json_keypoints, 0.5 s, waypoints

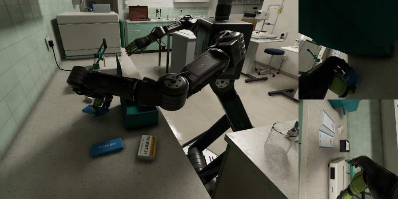R 480 -305 146, 64 -32 -70, 55 82 13, 96, tips 15 -12 123, 21 106 124, 4 106 125, -13 107 122, -28 104 102. L 552 282 58, 24 -9 -97, 37 93 1, 50, tips 16 -14 125, 21 -79 126, 4 -79 126, -12 -74 121, -28 -74 109. Base. Camera 306 881 464, 5 -86 -50, -100 -6 0
{"right": {"points": [403.7, -266.4, 230.4, 448.2, -352.7, 139.0, 512.5, -257.2, 153.9], "thumb": [15.0, -12.1, 123.1], "index": [21.1, 105.7, 124.2], "middle": [4.0, 106.4, 125.3], "ring": [-12.5, 106.7, 121.6], "little": [-28.2, 104.4, 102.2]}, "left": {"points": [522.5, 293.4, 174.0, 564.6, 314.7, 58.3, 538.5, 250.0, 57.9], "thumb": [15.6, -13.9, 124.6], "index": [21.0, -78.7, 125.5], "middle": [3.8, -78.7, 125.7], "ring": [-12.4, -73.7, 121.4], "little": [-27.7, -74.4, 109.2]}, "base": [0.0, 0.0, 0.000]}

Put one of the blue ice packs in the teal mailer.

{"right": {"points": [403.2, -266.3, 230.5, 447.6, -352.6, 139.2, 511.9, -257.2, 154.0], "thumb": [14.9, -12.0, 123.1], "ring": [-12.6, 106.7, 121.6], "little": [-28.2, 104.3, 102.2]}, "left": {"points": [505.7, 289.0, 284.7, 536.7, 316.7, 168.9, 536.4, 261.9, 168.6], "thumb": [15.3, -30.2, 122.5], "index": [20.2, -68.9, 123.7], "middle": [4.3, -72.2, 124.0], "ring": [-12.4, -70.7, 121.4], "little": [-27.7, -74.3, 109.1]}, "base": [0.0, -0.1, 0.000]}
